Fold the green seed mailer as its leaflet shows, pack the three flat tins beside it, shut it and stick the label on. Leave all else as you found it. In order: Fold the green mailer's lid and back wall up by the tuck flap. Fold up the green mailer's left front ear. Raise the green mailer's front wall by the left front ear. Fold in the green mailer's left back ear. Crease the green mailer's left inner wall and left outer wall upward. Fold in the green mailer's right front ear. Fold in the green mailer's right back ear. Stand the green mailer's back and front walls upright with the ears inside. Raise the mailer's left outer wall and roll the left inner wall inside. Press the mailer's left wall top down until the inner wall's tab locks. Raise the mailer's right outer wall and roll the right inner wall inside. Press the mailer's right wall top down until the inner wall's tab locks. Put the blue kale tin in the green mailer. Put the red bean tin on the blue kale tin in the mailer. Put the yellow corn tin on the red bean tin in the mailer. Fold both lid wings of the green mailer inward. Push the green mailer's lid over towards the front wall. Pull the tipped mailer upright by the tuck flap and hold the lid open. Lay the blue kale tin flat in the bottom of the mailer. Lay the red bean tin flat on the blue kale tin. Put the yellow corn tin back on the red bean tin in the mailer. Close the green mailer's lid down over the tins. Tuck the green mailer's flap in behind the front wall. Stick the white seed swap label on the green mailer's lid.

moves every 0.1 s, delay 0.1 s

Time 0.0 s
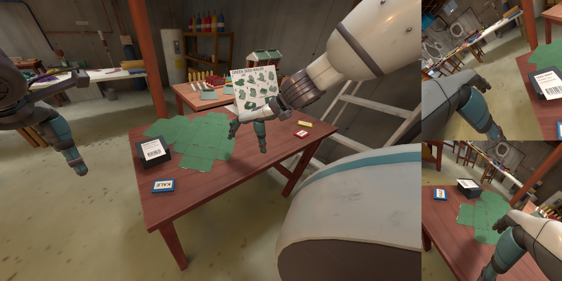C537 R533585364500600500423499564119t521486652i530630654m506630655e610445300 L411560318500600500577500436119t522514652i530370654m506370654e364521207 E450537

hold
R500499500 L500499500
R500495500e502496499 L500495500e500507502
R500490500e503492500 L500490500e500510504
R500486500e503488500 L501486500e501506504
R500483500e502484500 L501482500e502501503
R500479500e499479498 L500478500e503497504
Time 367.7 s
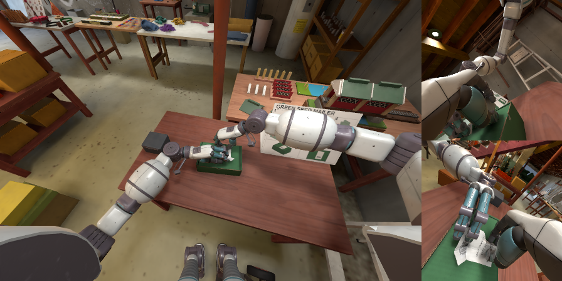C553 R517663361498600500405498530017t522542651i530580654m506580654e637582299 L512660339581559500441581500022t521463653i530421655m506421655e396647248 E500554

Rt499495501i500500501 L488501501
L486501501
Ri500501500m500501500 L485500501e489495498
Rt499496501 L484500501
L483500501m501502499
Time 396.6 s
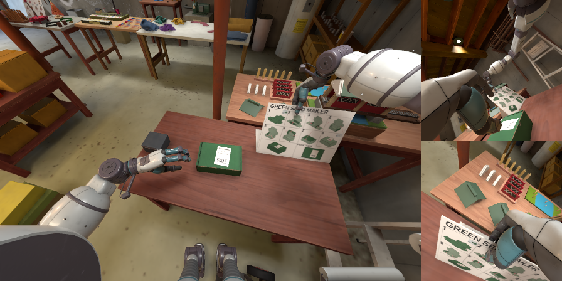C553 R610625394490589455522546586022t521535652i529578654m506578654e652554289 L467636322577558525444581482060t521482653i530402655m506402654e365626205 E500554

Rt500490501i500511501m499511501
Rt500490500i500511500m500511500
Rt500489500i500511500m500511500
Rt500489500i500511500m500511500
Rt500488500i500511500m500511500
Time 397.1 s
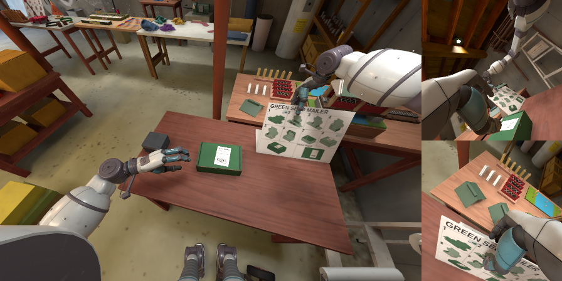C553 R610625394489589455522546586052t521521653i530594655m506594654e652554289 L467636322577558525444581482060t521482653i530402655m506402654e365626205 E500554

Rt500493500m500508500
hold
hold
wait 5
R500499500
R500495502
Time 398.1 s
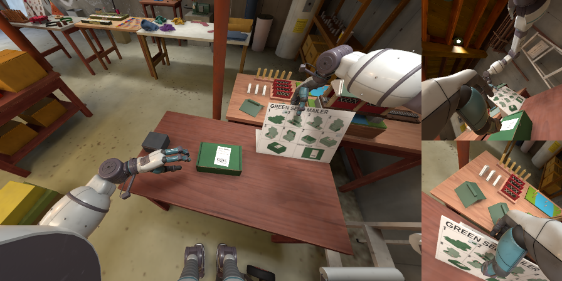C553 R610625394490589455522546586070t521512653i530603655m506603654e652554289 L467636322577558525444581482060t521482653i530402655m506402654e365626205 E500554

R501490505
R502482510e497492506
R503476513e496490508
R504472515e494490511
R503472513500500500500
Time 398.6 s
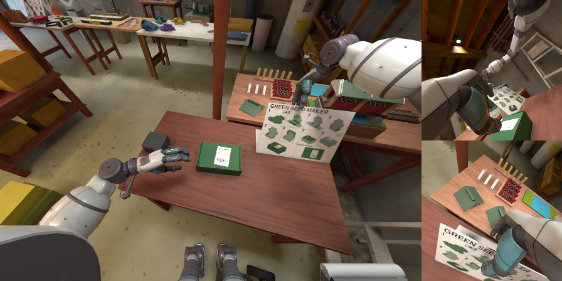C553 R611616398489589455522546586070t521512653i530603655m506603654e651551292 L467636322577558525444581482060t521482653i530402655m506402654e365626205 E500554

R500470508
R496470499
R489473484
R483478470
R481482463
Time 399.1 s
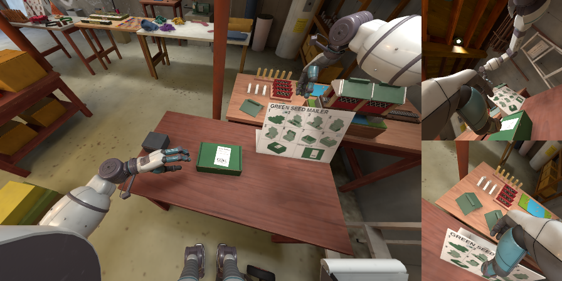C553 R608602397489589455522546586070t521512653i530603655m506603654e651547293 L467636322577558525444581482060t521482653i530402655m506402654e365626205 E500554

R480482462e513491478
R480483463
R481484466
R488492478
R495496492
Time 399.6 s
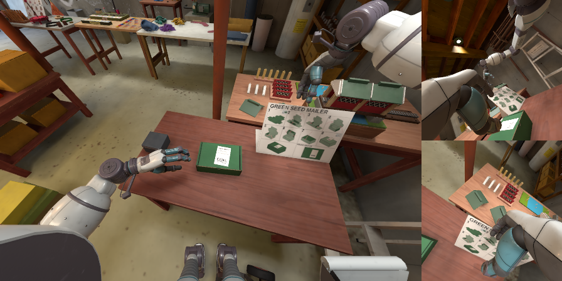C553 R598593379490589456522545586070t521512653i530603655m506603654e657543282 L467636322577558525444581482060t521482653i530402655m506402654e365627206 E500554

hold
hold
hold
hold
hold
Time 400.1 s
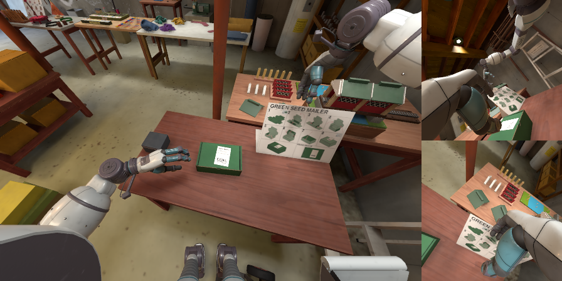C553 R598593378489589455522546586070t521512653i530603655m506603654e658543281 L467636322577558525444581482060t521482653i530402655m506402654e365626205 E500554

R500499499
hold
R501500500
hold
hold
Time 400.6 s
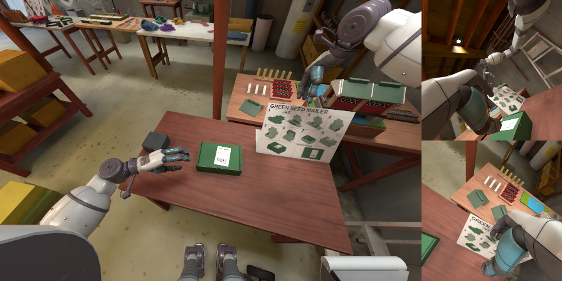C553 R598593378489589455522546586070t521512653i530603655m506603654e658543281 L467636322577558525444581482060t521482653i530402655m506402654e365626205 E500554

hold
hold
hold
hold
hold
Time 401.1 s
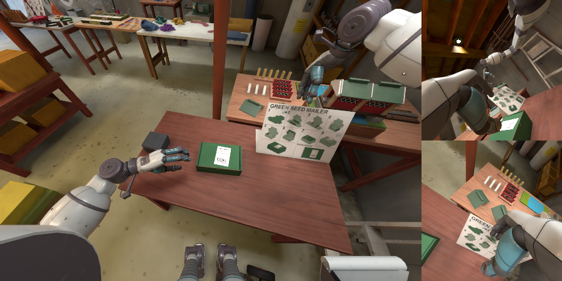C553 R598593378489589455522546586070t521512653i530603655m506603654e658543281 L467636322577558525444581482060t521482653i530402655m506402654e365626206 E500554

done
